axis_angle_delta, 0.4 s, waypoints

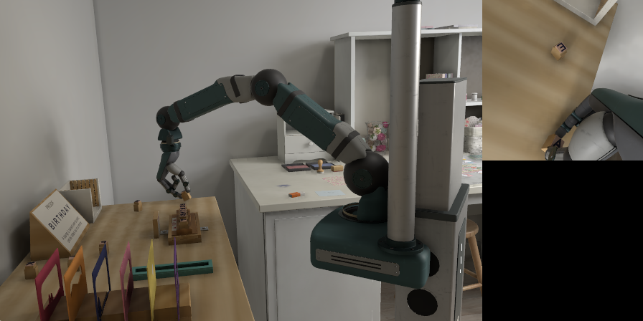R 628 43 853, -56 -22 -80, 74 29 -60, 7, tips 15 30 124, 16 61 125, 7 43 64. Base. Camera -243 1054 1204, 53 -83 -19, -85 -53 -4

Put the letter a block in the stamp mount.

position: -0.1 0.2 0.2; gripper: 0.0; thumb: 0.1 0.9 -0.2; index: 0.1 -0.8 -0.2; middle: 0.0 0.2 -0.1
base: 0.0 0.0 0.0
